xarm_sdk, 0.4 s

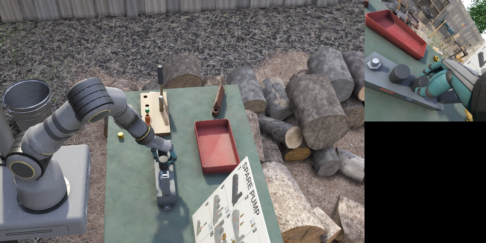R 410 162 84, -1 1 -100, 96 -27 -1, 24, tips 12 20 105, 21 56 105, 5 57 105. Base. Camera 389 -839 1194, 6 73 -68, 100 -9 -1
arm.set_servo_cartesian([409.7, 162.5, 84.1, -179.5, -0.4, 74.1])
arm.set_gripper_position(257)
arm.move_thumb(12.2, 19.8, 104.5)
arm.move_index(20.6, 56.2, 105.3)
arm.move_middle(5.3, 57.4, 105.1)
base.move(0.0, 0.0, 0.0)

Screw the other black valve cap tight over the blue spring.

arm.set_servo_cartesian([409.0, 162.5, 84.2, -179.7, 0.3, 18.3])
arm.set_gripper_position(98)
arm.move_thumb(14.5, 39.9, 98.6)
arm.move_index(19.1, 46.4, 102.5)
arm.move_middle(5.0, 48.2, 102.2)
base.move(0.0, 0.1, 0.0)
